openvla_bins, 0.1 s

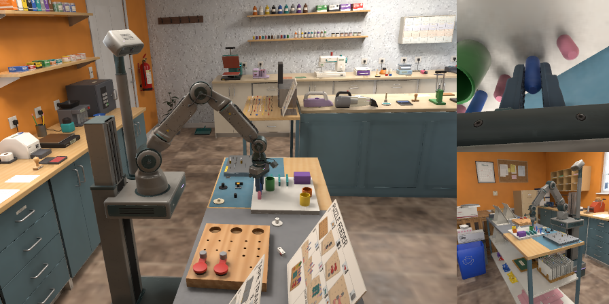R 149 175 1741, 4 94 34, -60 29 -75, 16. Base. Camera 814, -4 -94 -34

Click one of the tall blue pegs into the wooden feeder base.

128 123 126 128 128 128 22 128 128 128
